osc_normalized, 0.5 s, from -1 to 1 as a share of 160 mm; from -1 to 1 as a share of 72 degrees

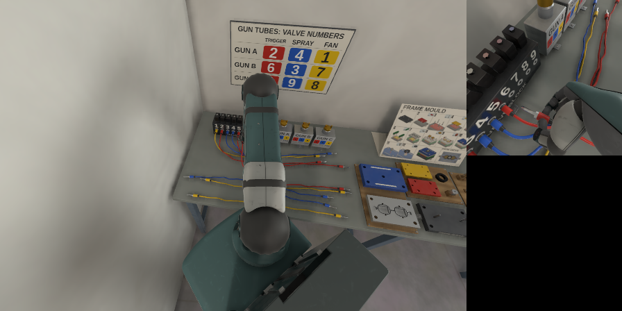R 539 -329 75, 71 19 -68, -46 -61 -65, 1, tips 17 35 106, 18 58 108, 7 44 63. Base. Head -37 55. Camera -2 130 953, 46 -34 -82, -60 -80 0

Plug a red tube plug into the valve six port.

[0.163, -0.114, -0.216, 0.036, 0.006, -0.073, 1.00, 0.000, 0.000, 0.000, 0.000, 0.000, 0.000, 0.000, 0.000, 0.000, 0.000, 0.000, 0.000, 0.000, 0.000]
